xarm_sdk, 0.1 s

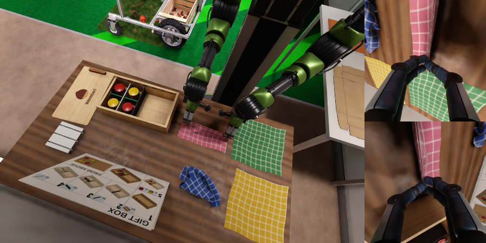R 422 -223 67, 39 0 -92, 92 0 39, 0, tips 0 -7 145, 12 5 147, -12 5 146. L 422 -16 67, 39 0 -92, -92 0 -39, 0, tips 0 7 146, 12 -4 148, -12 -5 147. Base. Camera 777 -179 813, -41 -8 -91, -34 94 7
right.set_servo_cartesian([422.2, -222.8, 66.8, 156.9, 0.2, 90.2])
right.set_gripper_position(0)
right.move_thumb(0.0, -6.8, 145.2)
right.move_index(11.5, 5.2, 146.7)
right.move_middle(-11.5, 5.0, 146.2)
left.set_servo_cartesian([421.9, -15.8, 66.9, -157.1, -0.2, -89.9])
left.set_gripper_position(0)
left.move_thumb(0.0, 7.3, 146.1)
left.move_index(11.5, -3.6, 147.6)
left.move_middle(-11.5, -4.6, 147.1)
base.move(0.0, 0.0, 0.0)

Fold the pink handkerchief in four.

right.set_servo_cartesian([405.5, -223.2, 54.1, 157.6, 0.1, 90.2])
right.move_thumb(0.0, 8.4, 137.7)
right.move_index(11.5, -6.6, 141.1)
right.move_middle(-11.5, -7.1, 140.7)
left.set_servo_cartesian([405.5, -15.3, 54.2, -158.3, -0.2, -89.9])
left.move_thumb(0.0, -10.6, 137.3)
left.move_index(11.5, 11.1, 140.7)
left.move_middle(-11.5, 8.5, 140.4)
base.move(0.0, 0.1, 0.0)
